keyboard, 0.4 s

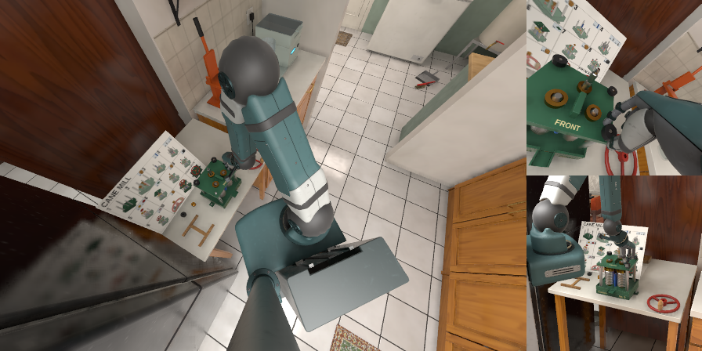R -150 744 402, 0 100 0, -65 0 76, 3, tips 3 33 124, 28 58 125, 7 44 72. Base. Camera 929, 0 90 44, 100 0 0

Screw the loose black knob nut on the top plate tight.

> x3 thumb 6 0 -3 index -5 1 0
